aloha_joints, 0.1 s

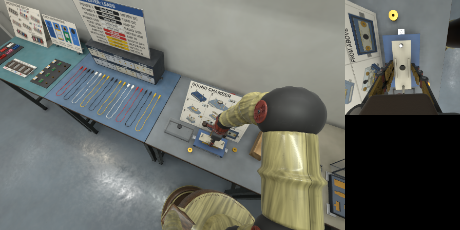R joints -30 16 47 98 0 19 107, 428 231 70, 0 0 -100, -97 -23 0, 51. Torso joints 314. Base. Camera 28 234 987, 38 29 -88, 61 -79 0
[-0.525, 0.281, 0.814, 1.709, -0.002, 0.333, 1.863, 0.38, 0.314, 0.000, 0.000, 0.000]

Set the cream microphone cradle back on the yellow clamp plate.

[-0.526, 0.283, 0.816, 1.708, -0.006, 0.329, 1.868, 0.48, 0.314, 0.000, 0.000, 0.000]
